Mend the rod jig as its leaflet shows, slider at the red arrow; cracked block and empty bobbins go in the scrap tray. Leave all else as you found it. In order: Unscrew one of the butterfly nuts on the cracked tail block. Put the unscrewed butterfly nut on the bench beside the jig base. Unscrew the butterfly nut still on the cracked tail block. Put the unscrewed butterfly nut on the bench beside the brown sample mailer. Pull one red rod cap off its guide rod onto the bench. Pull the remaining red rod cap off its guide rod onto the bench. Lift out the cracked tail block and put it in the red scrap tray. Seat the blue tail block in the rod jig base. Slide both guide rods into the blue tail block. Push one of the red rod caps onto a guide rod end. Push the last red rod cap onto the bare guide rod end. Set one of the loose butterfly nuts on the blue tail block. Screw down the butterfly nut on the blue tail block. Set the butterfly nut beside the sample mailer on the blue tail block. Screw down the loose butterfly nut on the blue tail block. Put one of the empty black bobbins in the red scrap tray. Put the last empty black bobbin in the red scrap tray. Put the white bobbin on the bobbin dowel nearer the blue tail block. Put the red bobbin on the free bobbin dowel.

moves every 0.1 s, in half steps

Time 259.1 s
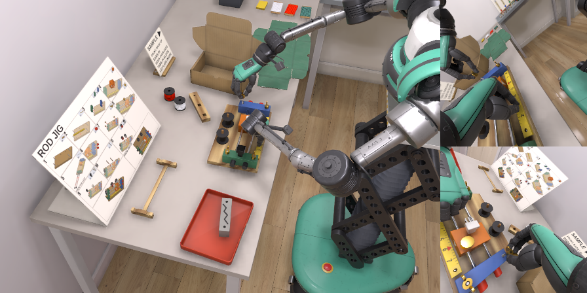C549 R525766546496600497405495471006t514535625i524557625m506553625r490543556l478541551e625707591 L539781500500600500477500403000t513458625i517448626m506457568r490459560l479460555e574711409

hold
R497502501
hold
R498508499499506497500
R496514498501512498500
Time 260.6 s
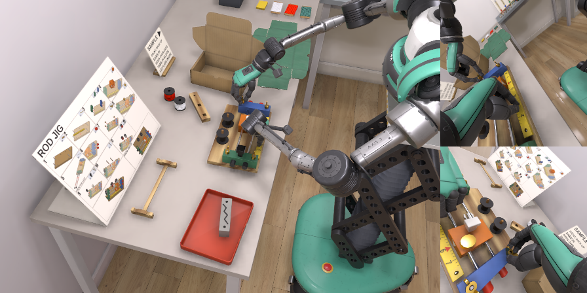C549 R525773545497600497403496476006t514534625i524557626m506553625r490543556l478541551e625710589 L539781500500600500477500403000t513458625i517448626m506457568r490459560l479460555e574711409

hold
Rt502512497i498493497m500496498
Rt503513496m500495498
Rt503515495i498492496m500495497
Rt502512497i498494498m500496498
Rt500504499i499498499m500499499
Rt500499500i500501500m500501500
Rt500499500m500502500
Rt500498500i500502500m500502500
Rt500498500i500502500m500503500
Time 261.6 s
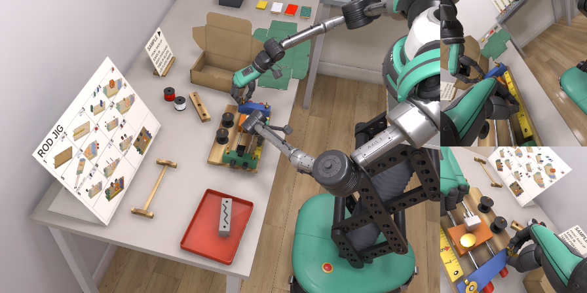C549 R525773546497600497403496476011t514531625i524559625m507555624r490543556l478541551e625710588 L539781500500600500477500403000t513458625i517448626m506457568r490459560l479460555e574711409

Rt500495499i500506500m500508500r500499501l500499501
Rt501492499i500510500m500514500r500499502l501497503
Rt501494500m500511501r500498506l500498505
Rt501497500r500499504
Rr500499506l500500502
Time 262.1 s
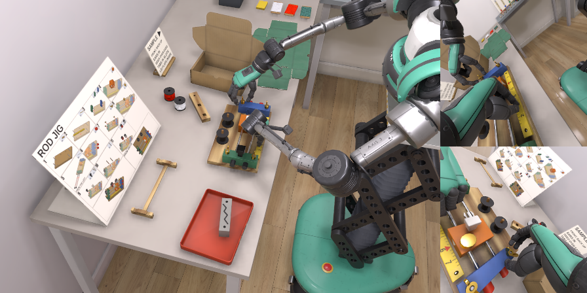C549 R525774545497600497403496476030t515524624i524569625m507568625r490541561l478539556e625710588 L539781500500600500477500403000t513458625i517448626m506457568r490459560l479460555e574711409

Rr500499505l500501503
R498500499r500498503
R493496497503500497500r500500502
R488490493505500493500r500500501l501500501
R487492481
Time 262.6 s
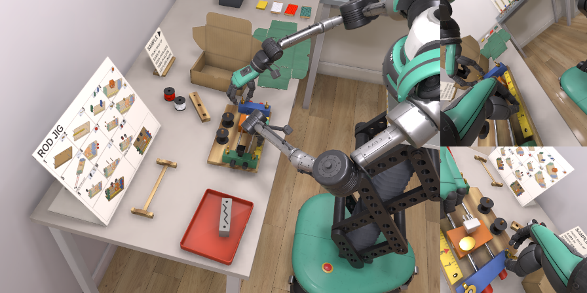C549 R524772545499600499403499476030t515524624i524569625m507568625r490540566l478540558e623710587 L539781500500600500477500403000t513458625i517448626m506457568r490459560l479460555e574711409

R488498473502500496500t500501500
R481502474l500499501
R472500483
R467500496
R467502510
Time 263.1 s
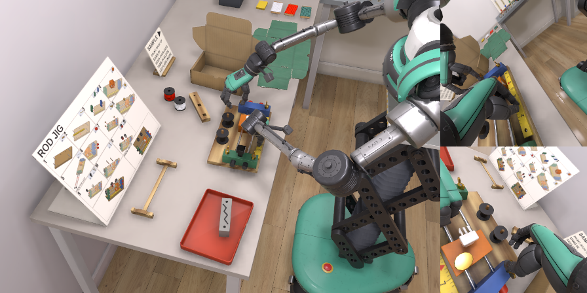C549 R518772540501600500403501476032t516522625i524569625m507568625r490540566l479539559e617711582 L539781500500600500477500403000t513458625i517448626m506457568r490459560l479460555e574711409

R474502524t500504499
R486500533t498505499e496488509
R502500536
R517502531t496502500
R526504520t496499500
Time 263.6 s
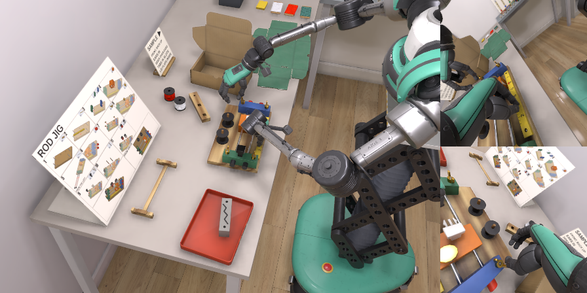C549 R517772547500600500403500476024t516530623i524569625m507568625r490540566l479539559e617709584 L538781500500600500477500403000t513458625i517448626m506457568r490459560l479460555e574711409

R532504507
R530504491500500500500t498495501
R521502477t500494501
R507502468t501494501
R496502465t503495501
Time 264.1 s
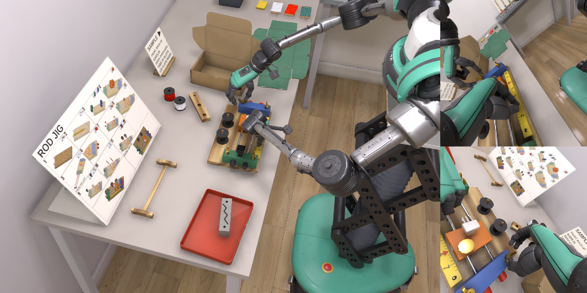C549 R523772543500600500403500476030t510524624i524569625m507568625r490540566l479539559e621710587 L539781500500600500477500403000t513458625i517448626m506457568r490459560l479460555e574711409

R482502470t504497501
R469502480t506500501
R465500496t505503500
R466500509t504507499
R472500523t501509499
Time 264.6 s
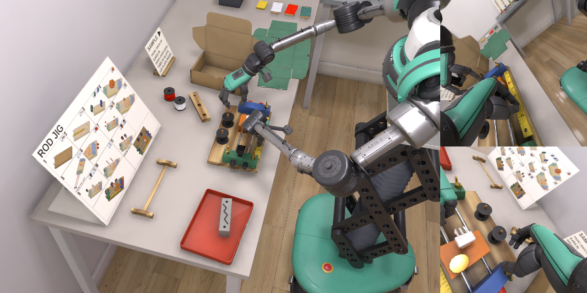C549 R516772541501600500403501476034t519520625i524569625m507568625r490540566l479539559e616710582 L538781500500600500477500403000t513458625i517448626m506457568r490459560l479460555e574711409

R484500532t498509499
R502500536t496508499
R514500532t495505499
R525504522t495501499
R532504507t495497500
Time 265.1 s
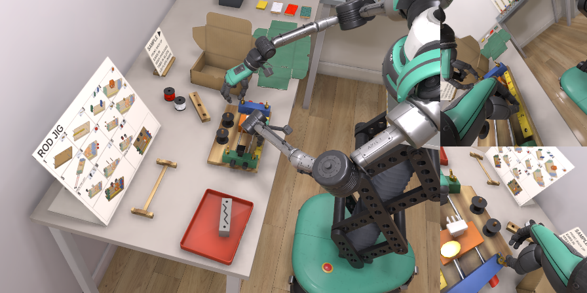C549 R518772547500600500403500476022t516532623i524569625m507568625r490540566l479539559e619709585 L538781500500600500477500403000t513458625i517448626m506457568r490459560l479460555e574711409

R527504492t496494501
R520502478t498492501
R507502468t501493501
R496502465t503493501
R481502470t505496501
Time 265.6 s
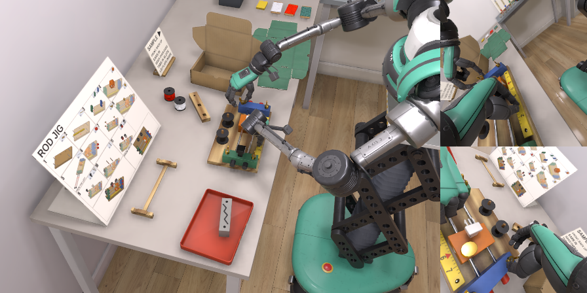C549 R522773541500600500403500476033t510521624i524569625m507568625r490540566l479539559e621711586 L539781500500600500477500403000t513458625i517448626m506457568r490459560l479460555e574711409

R469500480t507500501
R465500496t506503501e472492483
R465500511t505507500
R474500524500496500500t502509499
R486500531500490500500t499509499
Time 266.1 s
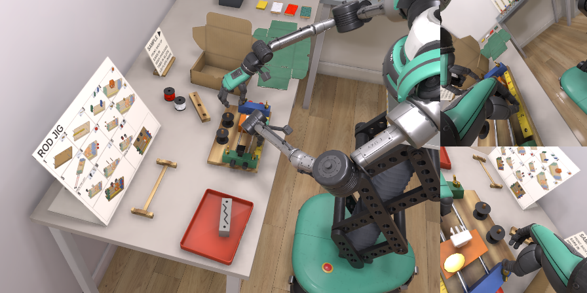C549 R516773542501600500403501474031t521523625i524569625m507568625r490540566l479539559e615710582 L538781500500600500477500403000t513458625i517448626m506457568r490459560l479460555e574711410

R502500536499488502500t496507499
R515500531499488502500t494504499
R527502518500488500500t493500500
R531504503501488498500t494497500
R530504487501490498500t496494501
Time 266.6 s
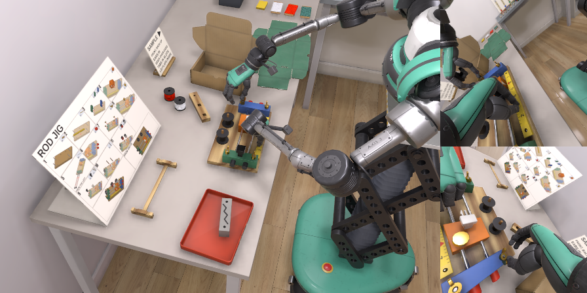C549 R521773546500600500407501464023t513531623i524569625m507568625r490540566l479539559e619708587 L538781500500600500477500403000t513458625i517448626m506457568r490459560l479460555e574711409

R521502472500490500500t499493501
R506502466500488500500t501493501
R492502464498488499500t504495501
R476500470498488499500t506498501
R468500479500488500500t509502501
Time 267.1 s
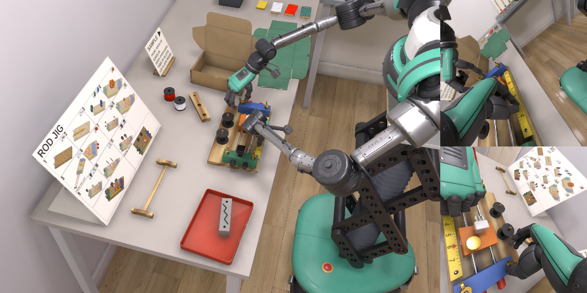C549 R521773540501600501411501454041t508512625i524569625m507568625r490540566l479539559e618709585 L539781500500600500477500403000t513458625i517448626m506457568r490459560l479460555e574711410

R466502494499488502500t510509500
R465502504497490501500t510517499
R472504509497494501500t507524499
R479504508t502529498 L499514497501500498500
R483504508t498534497
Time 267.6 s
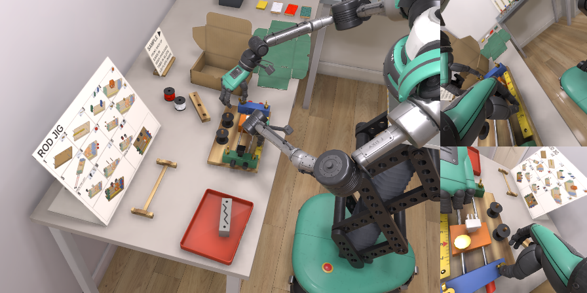C549 R517772542502600501414502449045t520509626i524569625m507568625r490540566l479539559e613708582 L539781500500600500477500403000t513458625i517448626m506457568r490459560l479460555e574711409

R489504506t498534495
R489490504498498504500t497534494
R491478500498494504500t497532493
R495478498498484504500t498529492
R502490501499474502500t497520493
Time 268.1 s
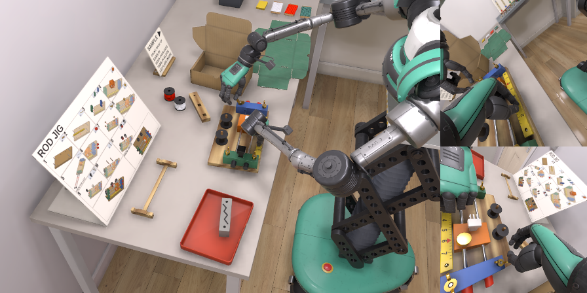C549 R517769543500600500419501442009t517544619i524569625m507568625r490540566l479539559e613706583 L538781500500600501477501403000t513457625i517448626m506457568r490459560l479460555e574711409

R505500502499480502500t498492502
Rt498481505
Rt499481505
Rt500489503
R497502501499498497500t500495501
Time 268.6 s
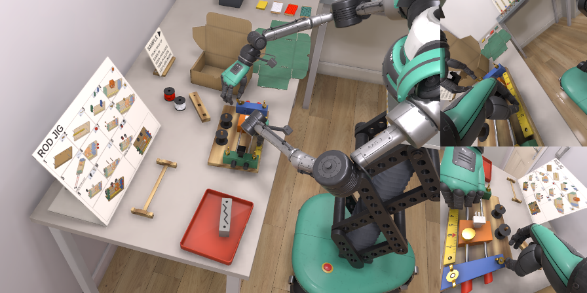C549 R517769543500600500423500437028t515526624i524569625m507568625r490540566l479539559e614706584 L538781500500600501477501403000t513457625i517448626m506457568r490459560l479460555e574711409

R505502502499486497500 L501514498
R512502503500472500500t500499500
R515502506500466500500
R515502506500464500500
R515502505500464500500
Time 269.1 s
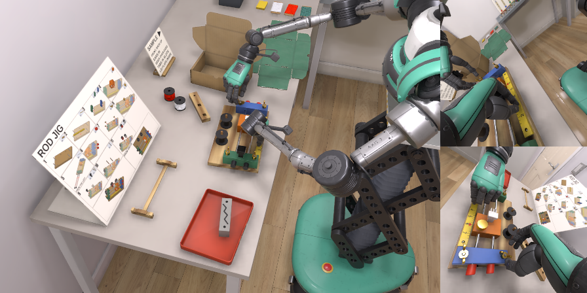C549 R521769544500600500442500418029t515525624i524569625m507568625r490540566l479539559e613706583 L538781500500600500477500403000t513457625i517448626m506457568r490459560l479460555e574711409

R515502505498464499500e489492495
R514504504498464499500e485492494
R511508505500468500500
R507522503501480498500
R501528503
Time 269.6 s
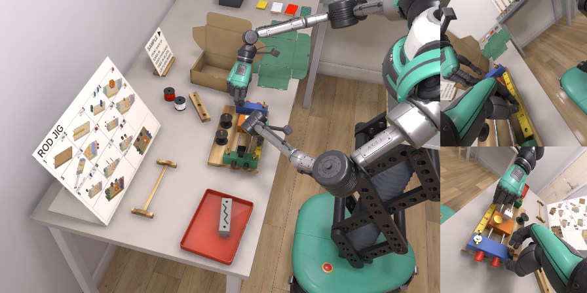C549 R524772545500600500465500406029t515525624i524569625m507568625r490540566l479539559e610705581 L538781500500600500477500403000t513457625i517448626m506457568r490459560l479460555e574711409

R500522500
hold
hold
R499502502500518500500t500503500i500498500m500498500
R497502501500534500500t500505500i500496500m500495500
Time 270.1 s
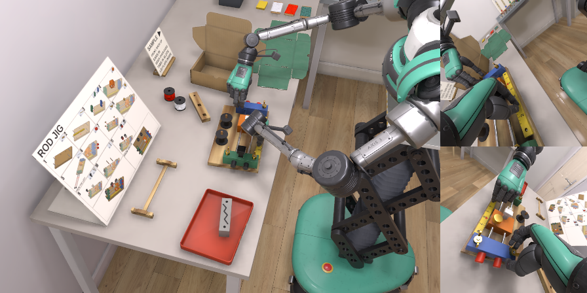C549 R525774545500600500457500410027t515526624i524568625m507567625r490540566l479539559e611707580 L538781500500600501477501403000t513457625i517448626m506457568r490459560l479460555e574711409

R490502498500526500500
R483500495t500504500i500496500m500495500
Rt500504500i500496500m500496500
R492500499t500504500i500496500m500496500
Rt500499500i500496500m500495500
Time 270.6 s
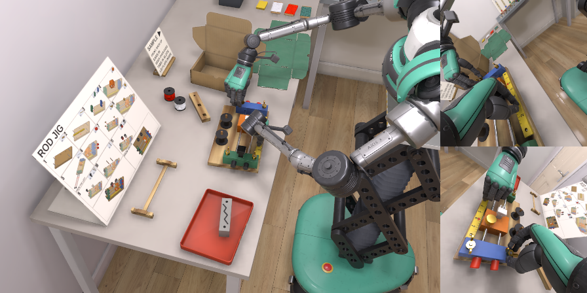C549 R522774544500600500450500413015t515531625i524562625m507560625r490540566l479539559e611707581 L538781500500600500477500403000t513457625i517448626m506457568r490459560l479460555e574711409

R498500499500504500500i500496500m500495500
R498500499500520500500i500496500m500495500
R497502501502540501500i500496500m500495500
R499502502500550500500i500496500m500495500
R500500500500550500500i500495500m499500500
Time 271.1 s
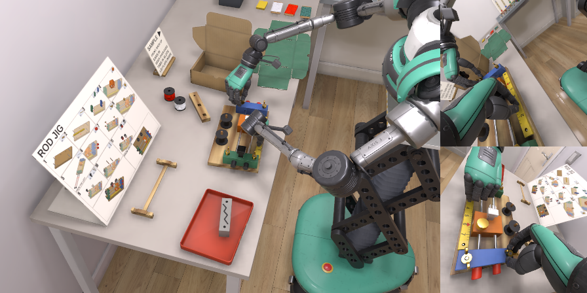C549 R522774544500600500430500428011t515529624i524556625m507554626r490540566l479539559e616707584 L538781500500600500477500403000t513457625i517448626m506457568r490459560l479460555e574711409

R499502502500550500500i500495500
R499504502500550500500t500502500i500498500m500497499
R499502502501550498500t501508498i499498498m500493497r500500499l500500499
R501504503501552498500t502515496i498496498m499490496r500500497l501500497
R501504503502552501500t503519494i498495497m498487494
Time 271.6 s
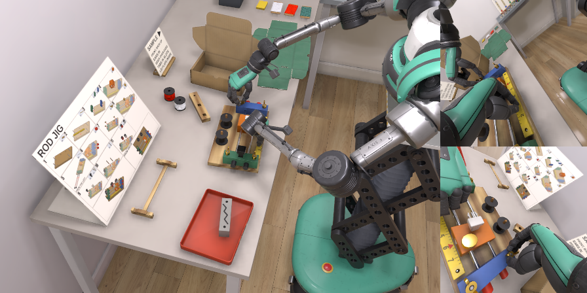C549 R522774544500600500404500471009t513530624i523552624m506557627r490540564l479539558e620709586 L538781500500600501477501403000t513457625i517448626m506457568r490459560l479460555e574711409

R500504504502552501500r500500497l501501497e506514492
R498504505501552498500i499497499r500500497l501501497
R499504506501550498500t506517495i500499500r500500497
R499504506501540498500r500500497l500500498
R499504506501528498500
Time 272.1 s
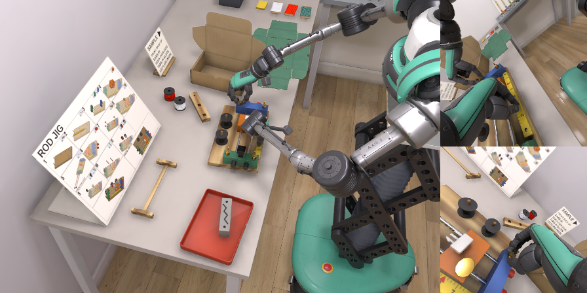C549 R522773543499600499401499511008t512531624i523550624m506559628r491540560l479540554e621713583 L538781500500600501477501403000t513457625i517448626m506457568r490459560l479460555e574711409

R499502502500496500500t508516495i499497498m500484492r500501497l500500498 L499500502500500500500
hold
Rt507517495i500498499m499483492l500501498
R500500500r499501499
hold
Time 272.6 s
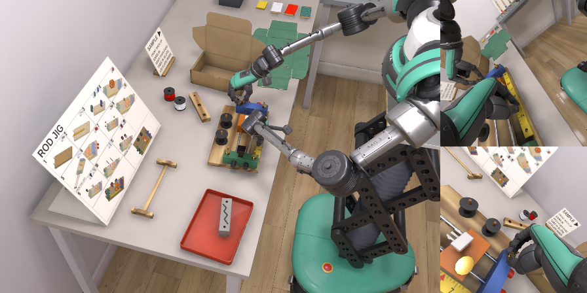C549 R522773544499600499400499507007t513531624i523548623m505557627r490541557l479541551e621713583 L538781500500600501477501403000t513458625i517448626m506457568r490459560l479460555e574711409

hold
Rm500485492r500501499l500501500
hold
Lt503496498i501505498
hold
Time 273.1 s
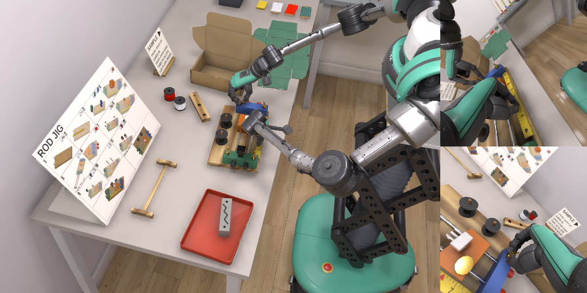C549 R522773544499600499400499507006t514531624i523548623m507556627r490542556l478542551e621713583 L538781500500600501477501403000t513458624i517448626m506457568r490459560l479460555e574711409

Rt504514496i499499500m498488494r500501500 Lt502496498
Rt502505499i500499500m499495498 Lt502503500i499497501m500500501r500500501l500500501
Rt500499500i500501500m500501500r500499500 Lt502519501i498481502m500500504r500500502l500501502
Rm501501500r500499500 Lt502530500i498470500m500500506r499499503l501502503
Rt501499500i500502500m500502500 Lt500527499i498470499r499500503l501501503
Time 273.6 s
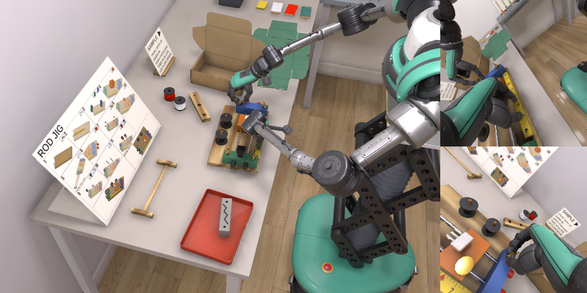C549 R522773544499600499400499507010t513529624i523549623m507558627r490542556l478542551e621713583 L538780500500600501477501403023t515480625i516428626m506457573r490458563l479461558e574711409

Rt501498500i500503500m500502499 Lt500516499i499475497l500500502
Rt501495500i501508501m500505499r500500501l500500501 Lt500506500i499486498
Rt501489500i501518502m500513499r500500503l501498503 Li500498500r500501501l500500501
Rt501487500i501521502m500516499r500499503l501497503 Li500505501
Rt501485500i500522501m499517499r500499507l501497504 Lt500499500i500507501
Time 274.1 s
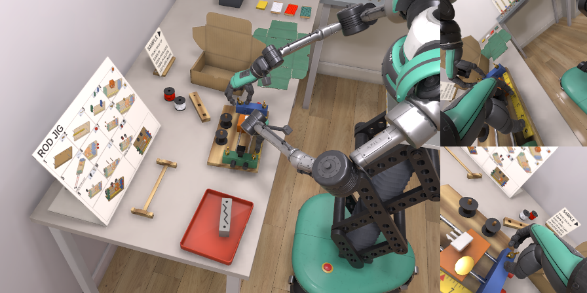C549 R522774544499600499400499507039t515517624i524570625m507573626r490541560l479539554e621713583 L538781500500600501477501403040t515490625i515415625m506457574r490459565l479461560e574711409

Rt500489500i500516501m499513500l500499505 Lr500501501
Rt500495500m500507500l500501504 Lt501498500
Rt499500500m500503500r500500502l500501503
Rt500501500r500500502 L500500500
Rt500501500i500501500 L500498500
L500482500500498500500
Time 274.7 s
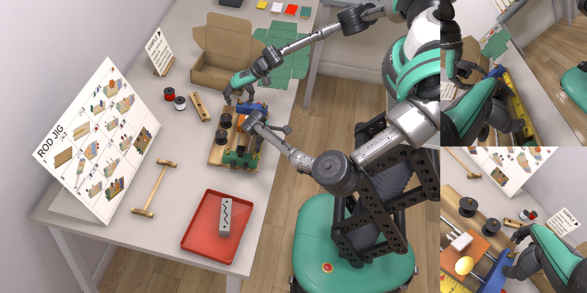C549 R522774544499600499400499507057t515510624i524582626m506583626r490541566l479539559e621713583 L538781500500600501477501403037t515489624i515417625m506457574r490460566l479461560e574711409

L497464501500496500500
L488456501500486496500t499501500
R500498500 L479458502501474494500
R500484500500498500500 L474462504501466494500t500501500
R499468497500496500500 L473464506499464493500
